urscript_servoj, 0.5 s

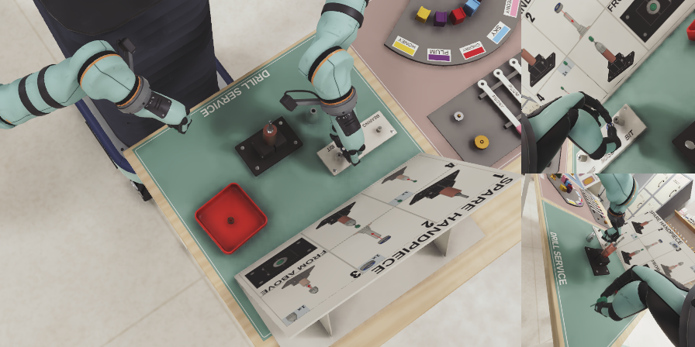R joints 24 33 -35 131 55 -99 56, 389 -86 77, 4 3 -100, 83 55 5, 2, tips 13 28 104, 14 48 105, 6 38 53. L joints 57 40 -61 86 50 -74 85, 586 148 21, 2 0 -100, -100 -1 -2, 3, tips 15 -27 91, 17 -48 92, 5 -37 56. Torso joints 259. Base. Camera 835 -232 1234, -24 18 -95, 58 82 1
servoj([0.4182, 0.5714, -0.6119, 2.2882, 0.9538, -1.7266, 0.9732]) # right
rq_move(248) # right
set_thumb([0.013, 0.028, 0.104]) # right
set_index([0.014, 0.048, 0.105]) # right
set_middle([0.006, 0.038, 0.053]) # right
servoj([0.9870, 0.6994, -1.0611, 1.5040, 0.8737, -1.2927, 1.4779]) # left
rq_move(247) # left
set_thumb([0.015, -0.027, 0.091]) # left
set_index([0.017, -0.048, 0.092]) # left
set_middle([0.005, -0.037, 0.056]) # left
set_torso([0.259])
set_base([0.000, 0.000, 0.0000])

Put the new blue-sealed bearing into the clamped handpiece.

rq_move(255) # right
set_thumb([0.014, 0.036, 0.102]) # right
set_index([0.015, 0.039, 0.102]) # right
servoj([0.9939, 0.7084, -1.0541, 1.5271, 0.8935, -1.3161, 1.4818]) # left
rq_move(254) # left
set_thumb([0.016, -0.037, 0.086]) # left
set_index([0.017, -0.040, 0.087]) # left
set_middle([0.005, -0.037, 0.054]) # left
